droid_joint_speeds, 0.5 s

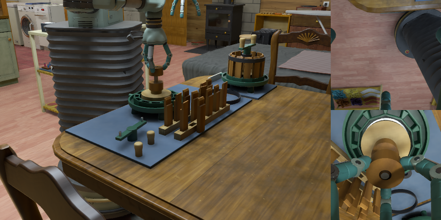R joints 101 68 -105 125 -121 101 119, 383 -332 892, 1 0 -100, 7 100 0, 47, tips 0 -31 146, 26 15 146, -28 16 146. L joints 119 44 -99 116 -103 111 -56, 413 197 1044, 0 0 -100, 0 -100 0, 142, tips 0 82 147, 71 -41 147, -71 -41 147. Torso joints 309. Base. Camera 664 -1477 1186, -19 91 -37, 98 20 -1

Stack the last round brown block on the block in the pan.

[-0.06, -0.01, -0.08, -0.01, -0.04, -0.13, 0.07, 0.78, 0.000, -0.003, 0.002, 0.004, 0.002, 0.003, -0.005, 0.003, 0.003, -0.01, 0.00, 0.00, 0.01, -0.01, -0.01, 0.01, 0.00, 0.000, 0.000, 0.000, 0.000, 0.000, 0.000, 0.000, 0.000, 0.000, 0.005, 0.000, 0.000, 0.000]
